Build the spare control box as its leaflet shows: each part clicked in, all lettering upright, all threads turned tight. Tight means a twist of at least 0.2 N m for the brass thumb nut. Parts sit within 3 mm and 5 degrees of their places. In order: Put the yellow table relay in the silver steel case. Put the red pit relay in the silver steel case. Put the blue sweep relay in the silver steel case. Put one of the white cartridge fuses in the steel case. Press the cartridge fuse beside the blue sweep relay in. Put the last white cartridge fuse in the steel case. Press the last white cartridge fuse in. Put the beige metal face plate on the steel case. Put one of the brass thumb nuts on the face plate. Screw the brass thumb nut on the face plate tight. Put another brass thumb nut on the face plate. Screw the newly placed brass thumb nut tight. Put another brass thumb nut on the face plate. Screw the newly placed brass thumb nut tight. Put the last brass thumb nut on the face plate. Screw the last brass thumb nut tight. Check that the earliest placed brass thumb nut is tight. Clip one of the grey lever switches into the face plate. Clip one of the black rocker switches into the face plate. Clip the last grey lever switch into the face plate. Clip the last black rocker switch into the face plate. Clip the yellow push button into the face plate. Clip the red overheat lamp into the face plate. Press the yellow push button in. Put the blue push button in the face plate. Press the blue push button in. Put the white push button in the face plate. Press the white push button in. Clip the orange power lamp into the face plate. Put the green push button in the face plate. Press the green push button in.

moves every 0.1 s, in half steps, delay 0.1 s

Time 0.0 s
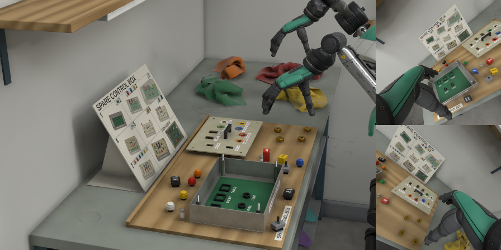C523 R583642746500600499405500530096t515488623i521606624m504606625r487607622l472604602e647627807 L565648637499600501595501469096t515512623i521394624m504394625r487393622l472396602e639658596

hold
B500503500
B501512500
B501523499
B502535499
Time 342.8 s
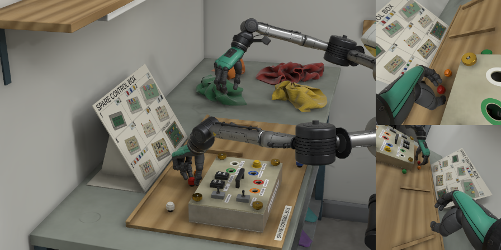C523 R533674757500600500422500437037t515521624i523572625m506573625r490540566l479539560e630648774 L498710661500600500553500415033t514477625i524429625m506429626r490459566l478461560e572650585

hold
hold
hold
Lt501493500i500505500m500506500
hold
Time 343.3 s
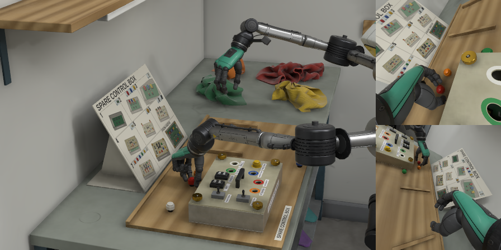C523 R533674757500600500422500437037t515521624i523572625m506573625r490540566l479539560e630648774 L498711661500600500553500415033t514477625i524429625m506429626r490459566l478461560e572651585

Lt500493500i500505500m500506500
Lt500495500i500505500m500506500
Lt500495500i500505500m500506500
Lt500500499i500505500m500500499
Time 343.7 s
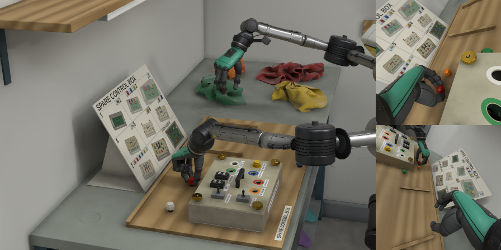C523 R533674757500600500422500437037t515521624i523572625m506573625r490540566l479539560e630648774 L498711661500600500553500415019t515470625i524436626m507436626r490459566l478461560e572651585

Lt500495498i499501499m500503498
Lt501490497i499502499m500505498r500500498l500500498
Lt501488497i499502499r500500497l501500497
Li500504499
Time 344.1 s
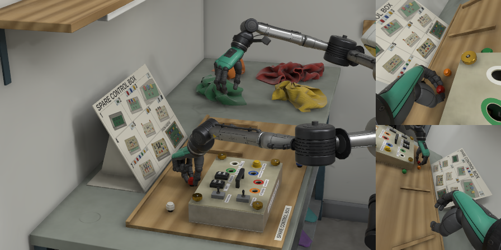C523 R533674757500600500422500437037t515521624i523572625m506573625r490540566l479539560e630648774 L498711661500600500553500415018t515469624i524436625m507437626r490459565l478461559e572651585

L502492500t500490498m499506498r500500497l501499497
L502478500t500491498i499504499r500500497
L505452497500504500500l500500498
L515424491500514500500r500500497l500500498e508470488
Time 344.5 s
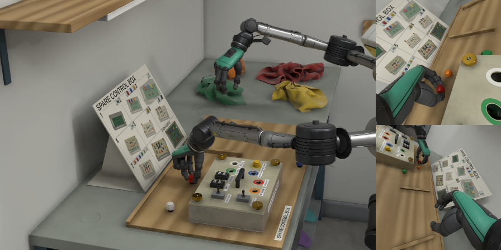C523 R533674757500600500422500437037t515521624i523572625m506573625r490540566l479539560e630648774 L498708661500600500552500415017t515469625i524437625m506437626r490460562l479460555e572650585

L535408481500530500500
L559412468500550500500r500500497l500499498
L577426458500566498500t501489497i500505499l500499498
L588444452500576498500t501488496i499506498m500507497r499499498
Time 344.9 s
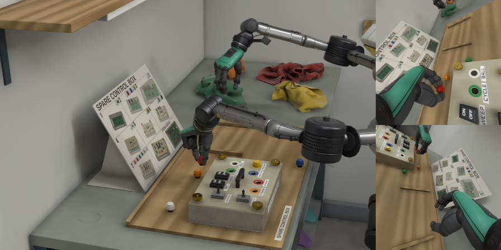C523 R533674757500600500422500437037t515521624i523572625m506573625r490540566l479539560e630648774 L508689656499600500527500404017t515469625i524436625m506437626r491460558l479460553e575645579

L592462451500582498500t501487496l500499499e518498470
L594476451500582498500l500499499
L594488451500582498500r500499499
L594502449499582496500
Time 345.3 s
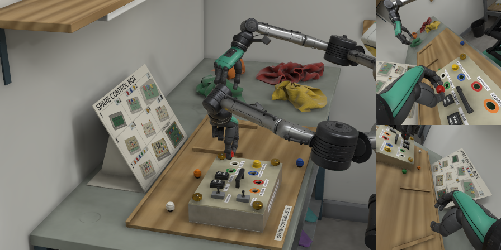C523 R533674757500600500422500437037t515521624i523572625m506573625r490540566l479539560e630648774 L527682645498600500468500405017t515469624i523437625m506437626r490459557l478458551e579645571

L583520455499572496500
L563542467499554496500t500488497r500499499e511512484
L541546480499534496500
L518538490500516498500
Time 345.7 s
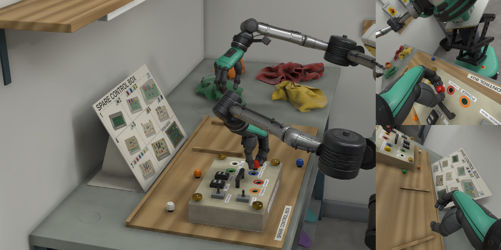C523 R533674757500600500422500437037t515521624i523572625m506573625r490540566l479539560e630648774 L543688636499600500428500430017t515469625i523437625m506437626r490458556l478458551e582648566

L505524497t500489497i500504499m500506498
L502510500t500491497i500503499m500505498
L502502500500500498500
hold
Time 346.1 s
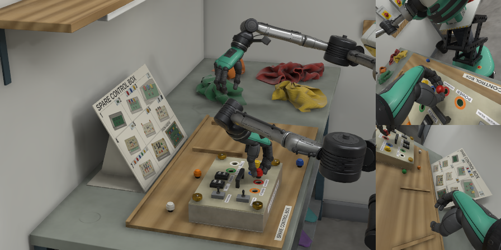C523 R533674757500600500422500437037t515521624i523572625m506573625r490540566l479539560e630648774 L544692635500600500426500433017t515469624i524437625m506437626r490457556l478458551e583650565

Lt500491498
L500502500
L500506498502500502500
L500508498
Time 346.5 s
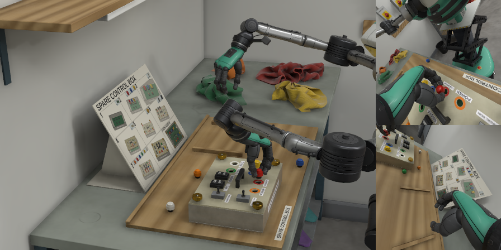C523 R533674757500600500422500437037t515521624i523572625m506573625r490540566l479539560e630648774 L544693635500600500426500433017t515469625i524437625m506437626r490457556l478458551e583650565

L502510498502500502500
L502510498
L500508500
L500506500
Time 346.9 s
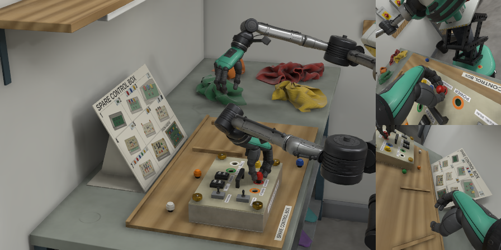C523 R533674757500600500422500437037t515521624i523572625m506573625r490540566l479539560e630648774 L544695635499600502426501433017t515469625i524437625m506437626r490457556l478458551e584651564

L500508500
L500510500
L502508500
L502504500
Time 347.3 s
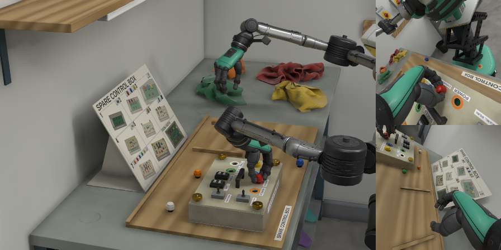C523 R533674757500600500422500437037t515521624i523572625m506573625r490540566l479539560e630648774 L544697635499600502426501433017t515469625i524437625m506437626r490457556l478458551e583651564

hold
hold
L500498500t500493498m500504498
Lt500498500i500501500m500501500
L500496500t500501500i500499500m500499500
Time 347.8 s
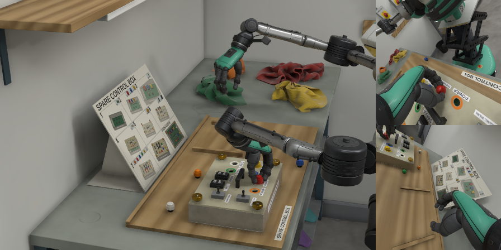C523 R533674757500600500422500437037t515521624i523572625m506573625r490540566l479539560e630648774 L544697635499600502426501433017t515469625i524437625m506437626r490457556l478458551e584652564

L500494500t500501500i500498500m500499500
L500488500t500502500i500498500m500498500
L500482500t500502500i500497500m500498500
L500474500t500505500i500496500m500496500r500501501l500501501
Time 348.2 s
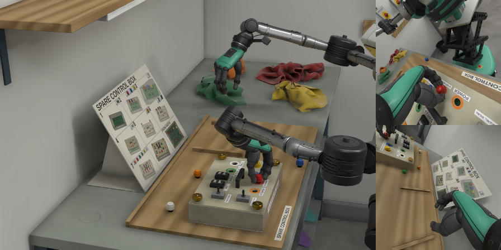C523 R533674757500600500422500437037t515521624i523572625m506573625r490540566l479539560e630648774 L544696635499600502426501433021t515471625i524435625m506435626r490457556l478458551e584651564

L500472500498500498500t500504499i500498500r500503503l500500503
L498478500i500499500r500502506l500501503
L498488500498500498500l501503504
Lt501500500m500500499r500500503l501502505
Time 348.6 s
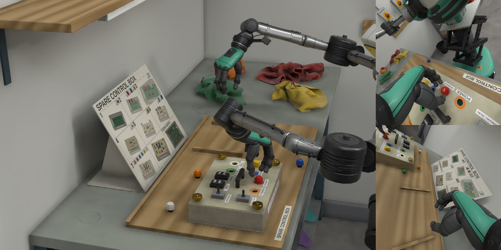C523 R533674757500600500422500437037t515521624i523572625m506573625r490540566l479539560e630648774 L544691635500600501426500433029t514475624i524432625m506431626r490460559l478459553e583650565

Lr500500502l500500503
Lr500500502l500499503
Lr500500502l500500502
Lt500498500i500502500m500502500r500500503
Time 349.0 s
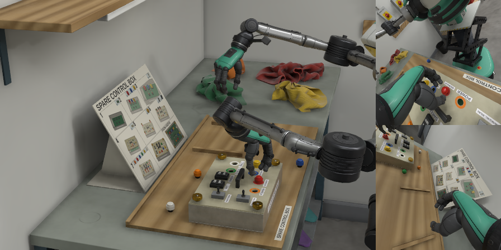C523 R533674757500600500422500437037t515521624i523572625m506573625r490540566l479539560e630648774 L544690635500600500426500433029t515475624i524432625m506431625r490460564l478460558e583650566

Lt500496500i500504500m500504500
L502502500i500504500m500504500
L502504500t500496500i500504500m500504500
L500504500t500497500i500504500m500504500
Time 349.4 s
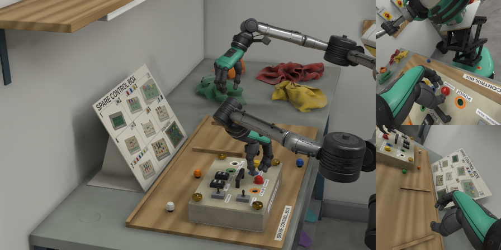C523 R533674757500600500422500437037t515521624i523572625m506573625r490540566l479539560e630648774 L544691635500600500426500433022t515472624i524436625m506435625r490460566l478461559e583650566

L500504500t500497500i500504500m500504500
L500504500t500497500i500504500m500504500
L500504500t500497500i500505500m500504500
L500504500t499497500m500504500
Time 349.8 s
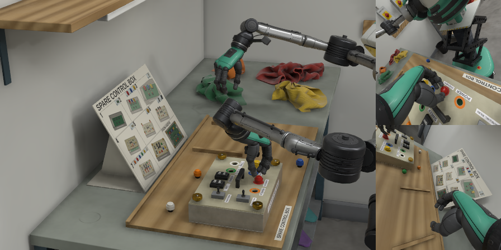C523 R533674757500600500422500437037t515521624i523572625m506573625r490540566l479539560e630648774 L544692635500600500426500433013t516468624i524441625m506440625r490460566l478461559e583650566

Lt499496500m500503500
L502504500t500496500
L502510500t501500500e500496500
L500518500t501494498i499504499m500504499r500500499l501500499
